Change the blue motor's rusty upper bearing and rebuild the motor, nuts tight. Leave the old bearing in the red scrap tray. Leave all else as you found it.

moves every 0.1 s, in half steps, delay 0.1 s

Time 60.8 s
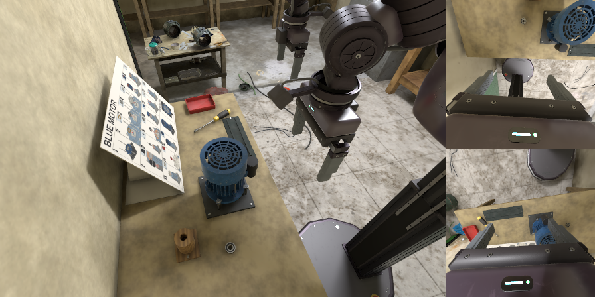C548 R546598419501600500518500402110e610507453 L538589324500600500482500598110e604487283

B508487502
B514476504
B520466506
B524458508
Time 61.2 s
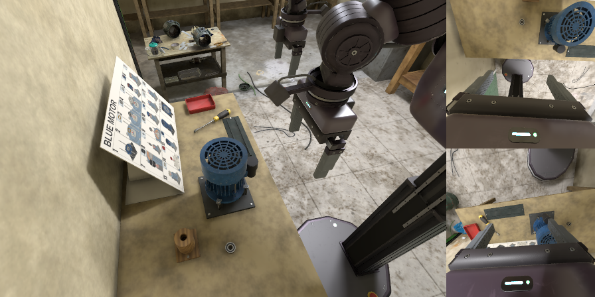C548 R543597421500600501519501402110e605506457 L536588326500600500481499598110e600487288

B527453509
B529452509
B529452509
B526455509
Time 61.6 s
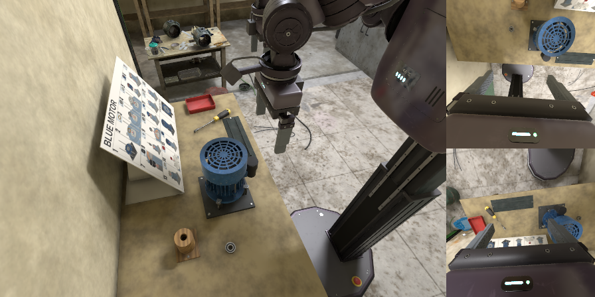C548 R523598438501600500521500402110e587506473 L519589343501600500478500598110e586487304

R508494491 B523461508
B519468506
B513477504
B507488502
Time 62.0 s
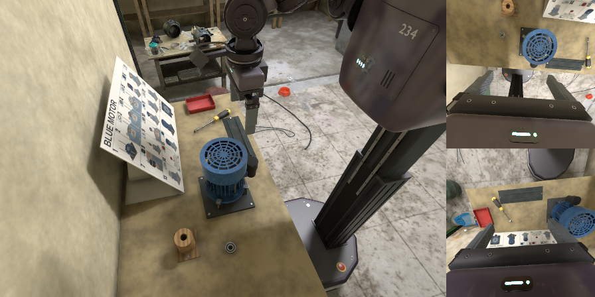C548 R508598450501600500524500403110e571506487 L506589355500600500476500597110e574487317

hold
hold
hold
hold
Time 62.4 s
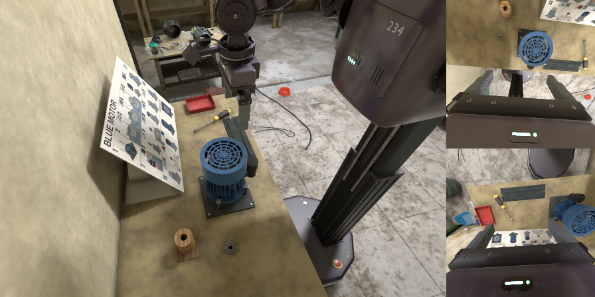C548 R506597452500600500524500403110e568506489 L504588356500600500476500597110e572487319

hold
hold
hold
hold
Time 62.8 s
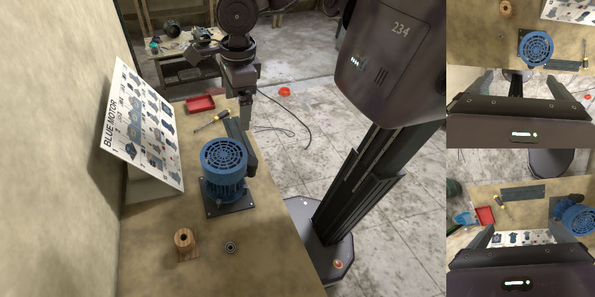C548 R506598452501600500524500403110e568507489 L504589356500600500476500597110e571487320

hold
R507496496 L507498496
hold
R500502503497500500500
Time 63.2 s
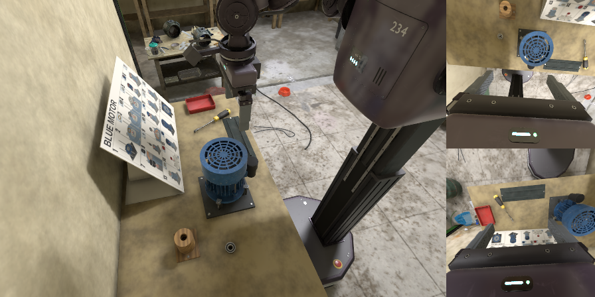C548 R506597452500600500524500403110e568506489 L504588357500600500476500597110e572487320

R499506504494502500500
R500506503493502502500
R501506501489500503500e508528521
R501510499486500503500
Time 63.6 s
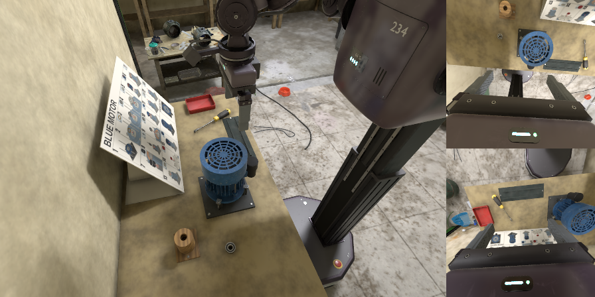C548 R505599453500600496523496403110e569508491 L504589357500600500476500597110e571487320

R500516497484500502500e505542527
R500520494482498502500e504550528
R497524489480496503500e502556530
R495528482477494503500e497564527
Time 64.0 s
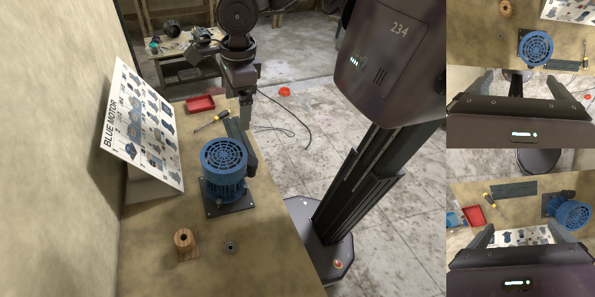C548 R505602452499599484524485404110e571518497 L504589357500600500476500597110e571487320

R495532470477492503500e492570526
R497534459477488503500e484576520
R496536446476484502500e474578516
R494536437475480504500e469580512
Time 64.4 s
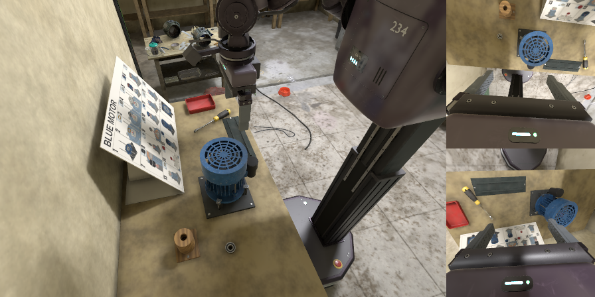C548 R503610446498594467531469410110e571532503 L504589357500600500476500597110e571487320

R495536427476476505500e462580505
R495532415480470506500e447574494
R499530405483466506500e439568486
R502526402485464508500e433558478
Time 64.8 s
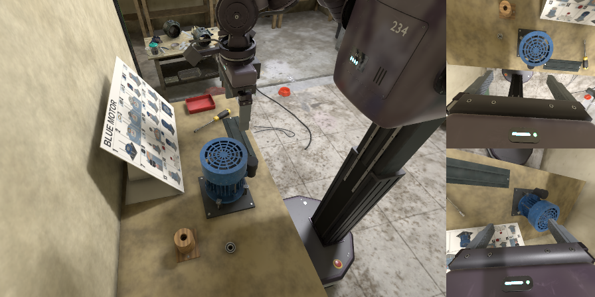C548 R501618431503587451548455424110e562549504 L504589357500600500476500597110e571487320

R503520401488462510500e426544471
R507518402492458512500e425532462
R510514408498456514500e419522454
R510514416502456516500e419504448
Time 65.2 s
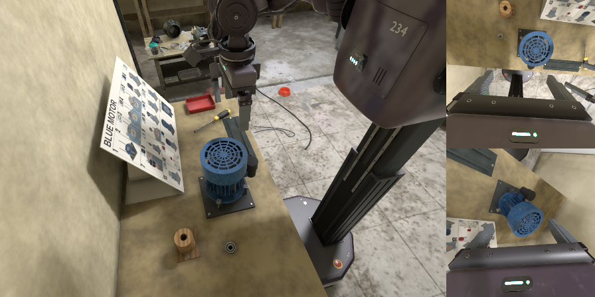C548 R501623409514583445570453446110e547559497 L504589357500600500476500597110e571487320

R511514428506456517500e425488446
R508512439508456518500e428478443
R506512453512456519500e433472440
R501512467516458521500e439464439
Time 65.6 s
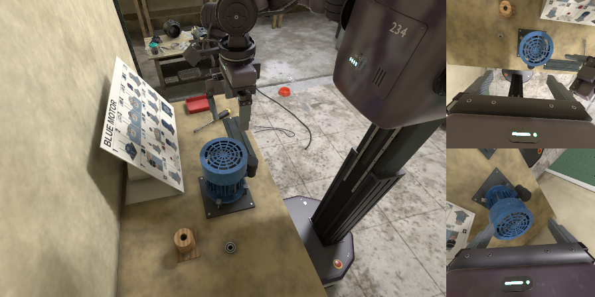C548 R502627393521586454589464473110e530557486 L504589357500600500476500597110e572487320

R495510479518462519500e450458439
R488508489519466521500e459452445
R484506499519468521500e467448441
R479502508520472519500e475448448
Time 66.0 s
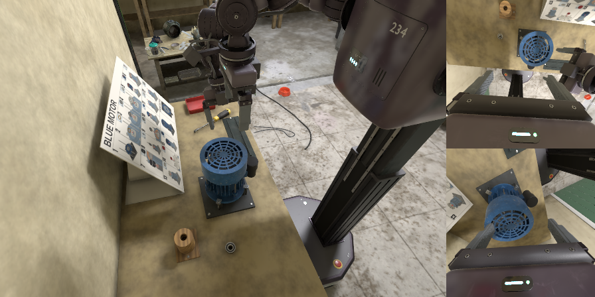C548 R501629388519593470597478495110e519548473 L504589357500600500476500597110e572487320

R475500512520476519500e482452455
R475496515519480518500e488454458
R475494515517482516500e490458461
R478494515515486514500e493466466
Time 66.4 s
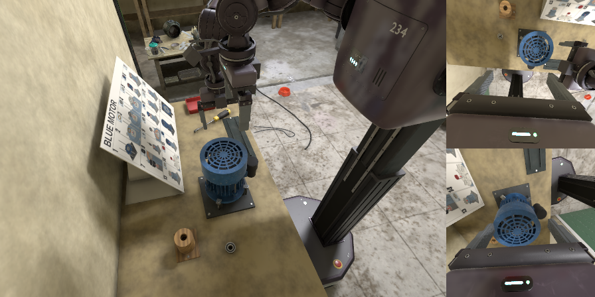C548 R495630391508599489599493515110e516537464 L504589357500600500476500597110e572487320

R482492513513490510500e495474473
R488492510510492507500e497482477
R495496506506494505500e497492483
R499498501e498496493
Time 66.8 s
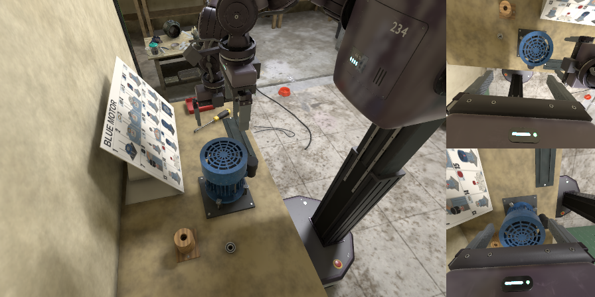C548 R490628394501600499597499523110e515531458 L504589357500600500476500597110e572487320

hold
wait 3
R504498498
R506496497
R506496497
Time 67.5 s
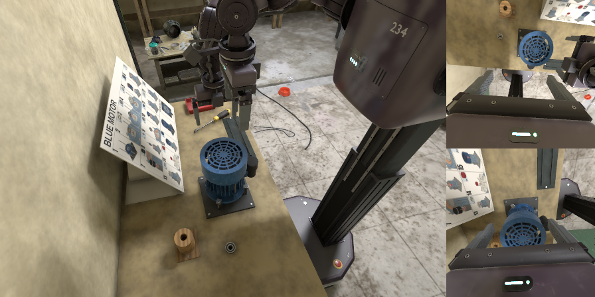C548 R490628394500600500597500524110e515530458 L504589357500600500476500597110e572487320

hold
hold
R504498498500500500460 L503500497500498500460
L503502497500488500500
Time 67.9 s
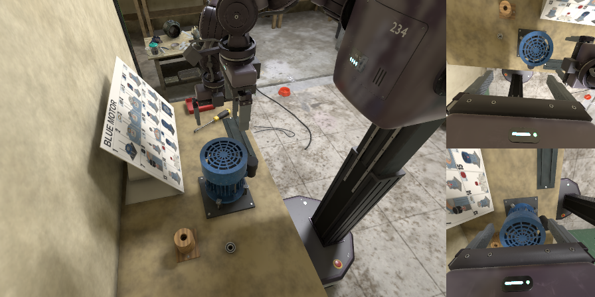C548 R490628394500600500597500524110e515530458 L504589357500600500476500597110e572487320

L503506497500476500500
L503512497500456500500
L503516494500436500500
L501520493500426500500e464526468
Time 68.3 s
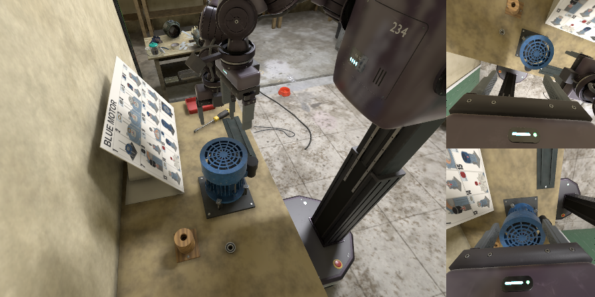C548 R490628394500600500597500524087e515530458 L504590356501600500457501590094e570488319

L501522493500422500500e461532466
R501500499 L501522493500420500500
L503522494499420501500
L504522496499420501500
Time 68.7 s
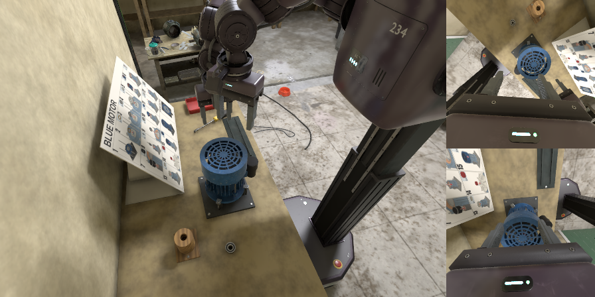C548 R490628394500600500597500524070e515530458 L503595355501600500414501552070e563494312

L504522496500422500500
L503522494500422500500
L501522493500420500500
L501522493500420500500
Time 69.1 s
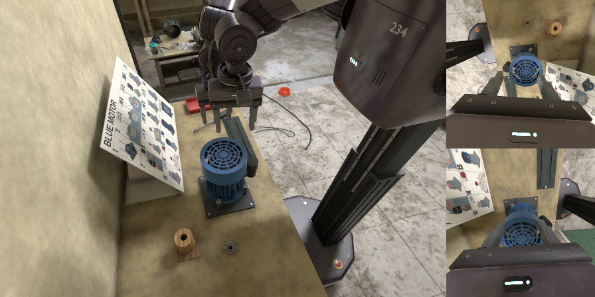C548 R490628394500600500597500524070e515530458 L503600355501600500400501494070e558499307

L500522494499422501500
R504498498 L501522496499422501500
L503522494501420501500
L503522494501420501500e483528486
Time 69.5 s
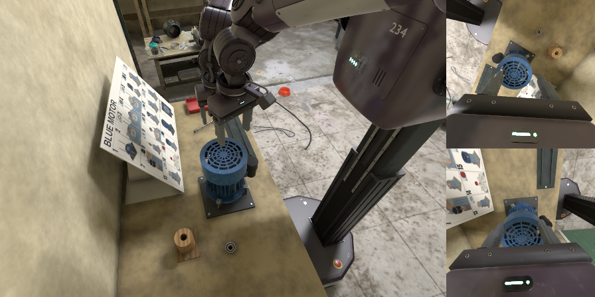C548 R490628394500600500597500524070e515530458 L503606353501600500427500432070e553506303

L503522494500420500500
L503522494500420500500
L503522494500420500500
L503522494499422501500
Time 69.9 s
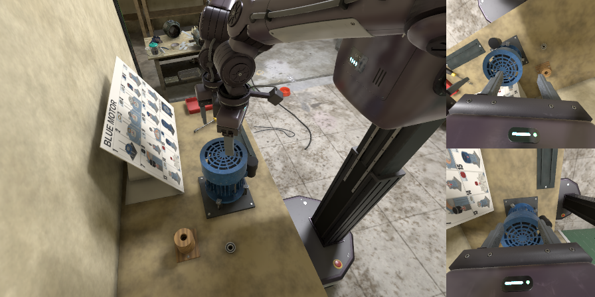C548 R490628394500600500597500524070e515530458 L503611352500600501479501402070e549512299

L503520494499422501500
L501520493500420500500
L500522494500420500500e489522497
L501522496500420500500e490518502
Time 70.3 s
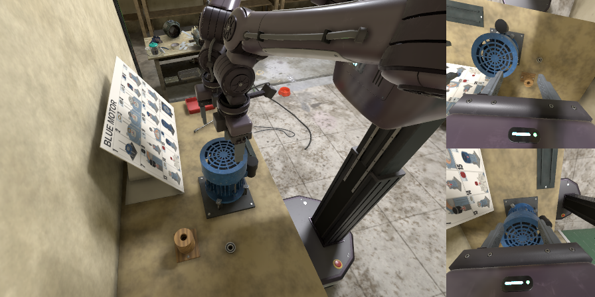C548 R490628394500600500597500524070e515530458 L502615351500600500531500405070e546519296

L504522496500420500500e490526496
L503522494500422500500e488532492
L501522493500422500500e488532492
L501522493500420500500e490532493
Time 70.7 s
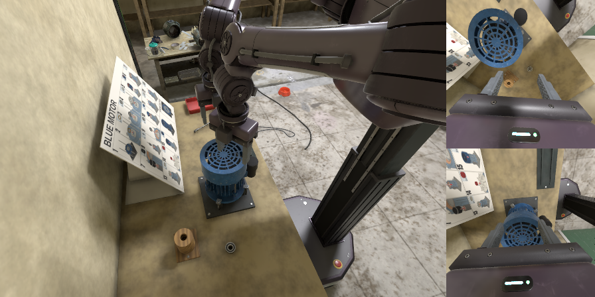C548 R490628394500600500597500524070e515530458 L502621351500600500580500440070e545524295

L503522494500420500500
L501520496499424501500
L501518496499430501500
L504514496500446500500e496512502
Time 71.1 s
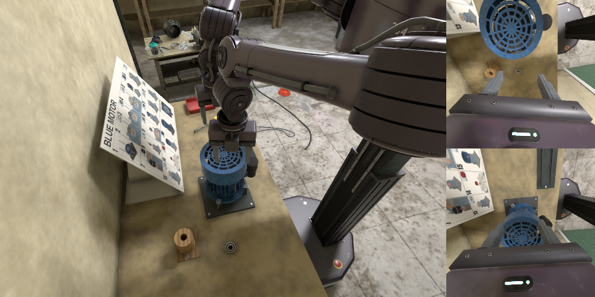C548 R490628394500600500597500524070e515530458 L502626349500600500600500502070e543531293

L503508497500466500500e499502501
L501504499500484500500e499502501
L504502498
hold
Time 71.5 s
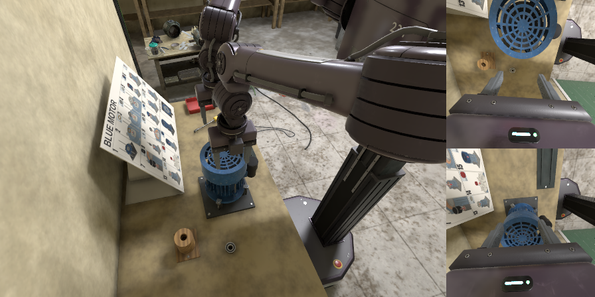C548 R490628394500600500597500524070e515530458 L501628349500600500597500524070e542533293

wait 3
L504498498
L507496498
hold
hold
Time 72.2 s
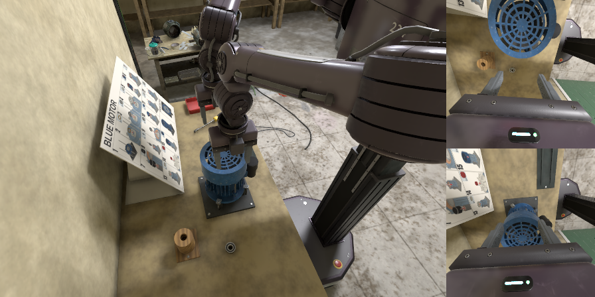C548 R490628394500600500597500524070e515530458 L502628349500600500597500524070e542533293

hold
R503510500 L500510500
R503524500 L499524501
R501544499 L499546504
R500562497 L496564504
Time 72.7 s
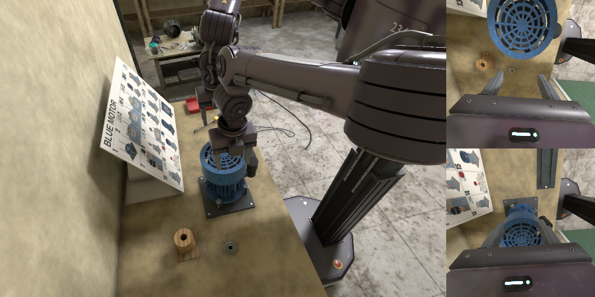C548 R490631394500600500597500524070e515531458 L502630349500600500597500524070e542534293

R500576497 L497578506
R503582497e481540471 L497584506e486546523
R504580496 L500582503
R504572496501502501500 L501572501
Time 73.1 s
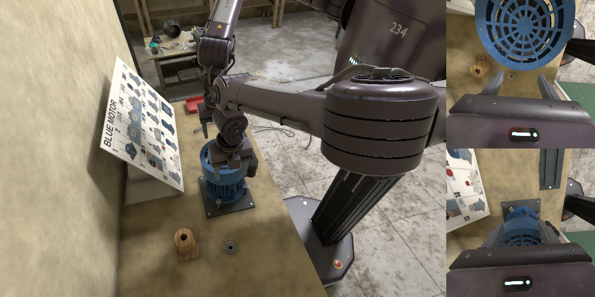C548 R490647394501600500597500524070e511539454 L500647351501600500597499524070e539544297

R505554491 L503552506
R507532487 L500532511
R508514483 L499516518
R508502480 L498504520
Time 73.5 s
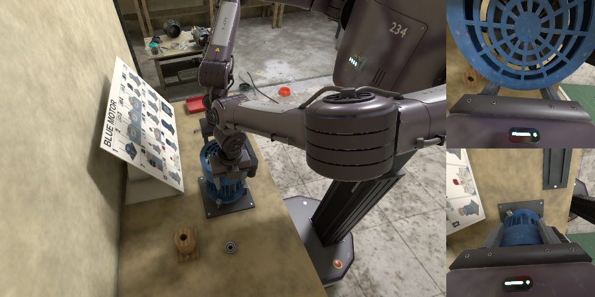C548 R490660392500600501597500524070e509546449 L500659352500600500597500524070e537551301

R508500480 L499498518
hold
R506498479
L499498518501500501500
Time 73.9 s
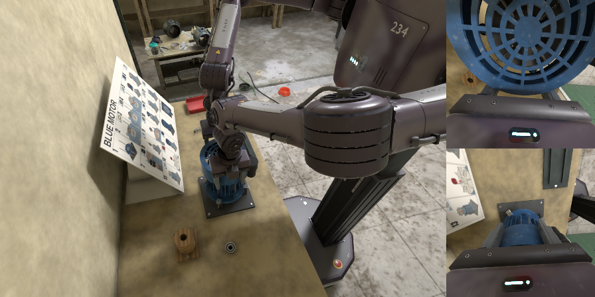C548 R490660392500600501597500524070e509547449 L500660353500600499597500524070e537552302

L499496518
R506490479 L499490518
R506480479 L499480518
R506466479 L499464518
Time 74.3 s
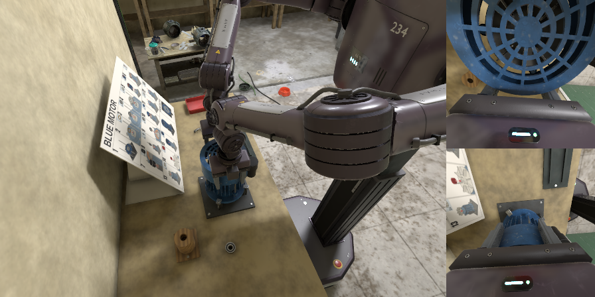C548 R490660392500600501597500524070e509547449 L500660353500600500597500524070e537552301

R508456480 L502454518
R509436481e503464494 L502436518e500462508
R509420479e504458493 L500420517
R515418470e504460490 L507418507
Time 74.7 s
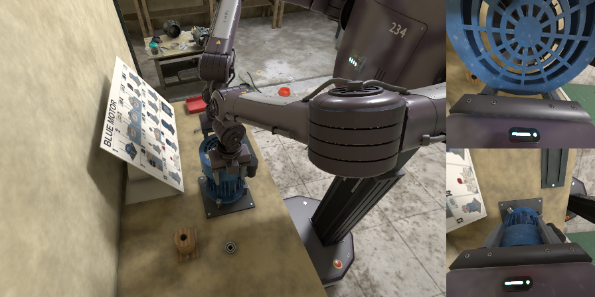C548 R490652392500600501597500523070e510542451 L500652353500600500597500524070e537547299

R526428455e501466479 L518428495
R543452431e493478455 L535452469
R557476408e485494428 L551476446
R568490393e483502413 L560490433
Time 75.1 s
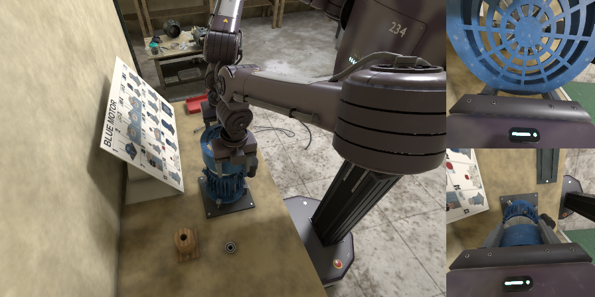C548 R494638386500600500597500523070e511535450 L504638348500600499597500524070e542538291

R571494391e486506407 L565496429
R572498392e490512403 L565498429
R572504395e496514400 L563504433
R568524402e501524397 L561524439
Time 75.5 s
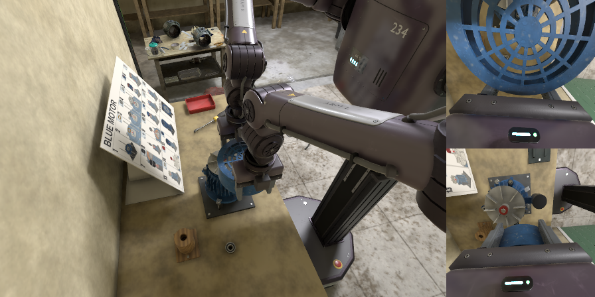C548 R508638367501600501597499524071e508537433 L517638328499600500597501524070e554537273

R561546409e507536397 L554546446
R552568419 L543568458
R542580430 L535580469e519560477
R538586437 L532586475e521576478
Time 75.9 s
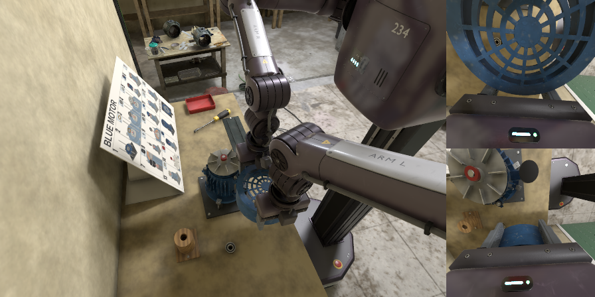C548 R519646353501600502597499524071e509545415 L528647314499600500597501524070e566542261

R539588438 L530588477e524568484
R538590442 L529590481
R534592447e535592445 L525592485e506556503
R524596457e539610468 L517598497e496564510
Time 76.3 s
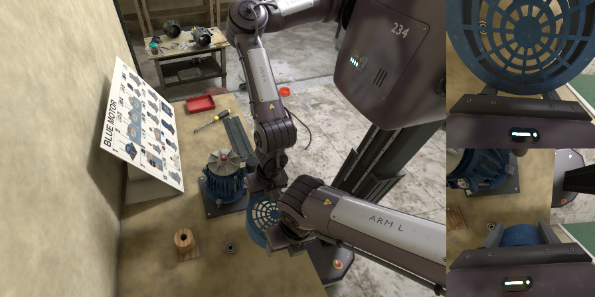C548 R526667343501600502597499524071e513559401 L535667304500600500597500524071e573556256

R518598470e543608478 L509600508
R509592479e546588477 L502592518
R508580483e546572480 L499580521
R507558484e539550482 L498558523
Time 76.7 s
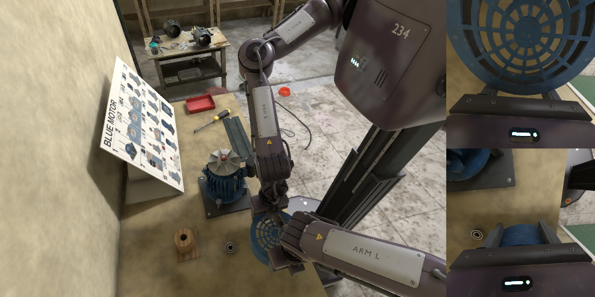C548 R529692338501600501597499525071e520581398 L539692299500600500597500525071e572569258

R508538486e532536484 L499538524e488534519
R507522484e528526485 L498524523e498530514
R507516484e525520485 L499518521e497526511
R507506484
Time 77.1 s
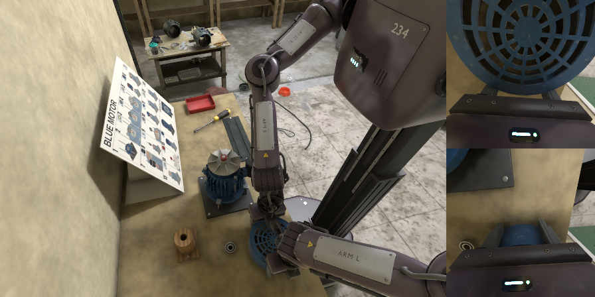C548 R529703338500600501597499525071e526590398 L539703299500600499597500525071e571576262

L498500523
hold
hold
R503498497 L500500511
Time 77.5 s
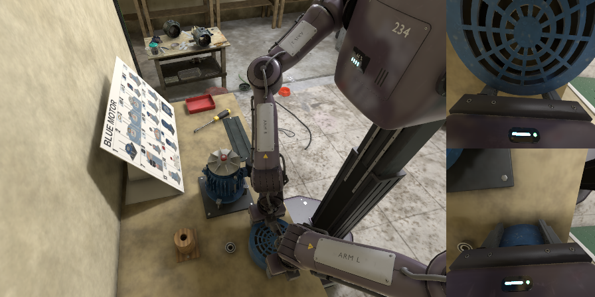C548 R529704338500600501597500525071e527591398 L539704299500600500597500525071e571577262

R502496507 L504496501
R499480516 L505482491
R496456521 L505462486
R498426514500500500500 L504432493
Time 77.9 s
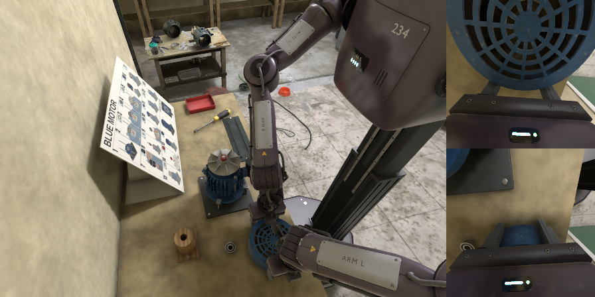C548 R529701339500600501597500524070e525590400 L539701297500600500597500524070e573576261

R499402510500498500482 L501408499500500500490
R496388521500492500500 L497392500e525444474
R491386536500486500500 L490384499e519442480
R484390551501478499500e459430552 L482382499
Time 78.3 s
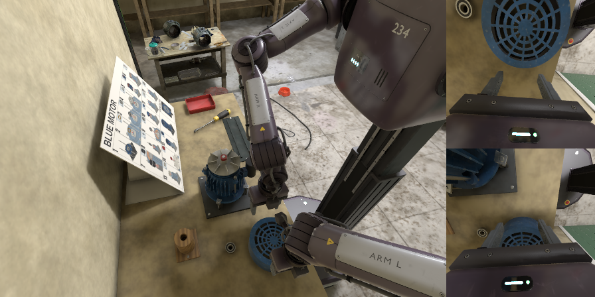C548 R528683342500600500596500527070e516581407 L539684297499600500597501524070e579566255

R481396564501470499500e462412555 L473384499
R478398570501468499500e469406559 L470386499
R478402573501468499500e478394561 L472384498
R478416578501464499500e488406571 L473384497e503478497
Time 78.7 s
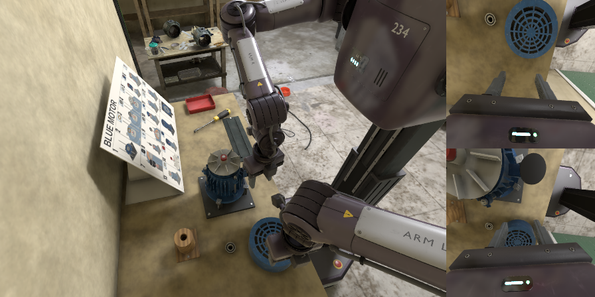C548 R523657356500600500588500548052e508563420 L533656296499600500597501524060e582555252

R476436587501460499500e498434586 L472384498e493448504
R470466601500454500500e506458599 L472384498e486416512
R464490614500448500500 L469384498e489406517
R462500618500446500500 L475396501e492418520
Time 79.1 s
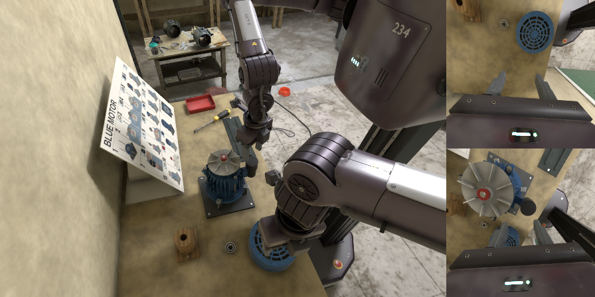C548 R517646375500600500568500573052e507547439 L526631294499600500597501524060e583543252

R464504617500446500500e533496608 L479412499e494430521
R465516616501446501500 L487438499e492450520
R465530613501446501500 L493462499e492472514
R465542607501448501500e543518579 L499482499e493490507
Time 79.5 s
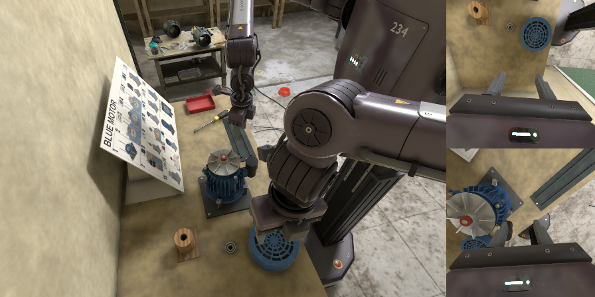C548 R509649401500600500533500594052e514545464 L522614294500600500597500524060e583528256

R466550603501450501500e546534571 Le494498503
R468556604500450500500e546536562
R466556603500450500500e545534554 Le496500502
R468554604501450501500e542530543 L501498501
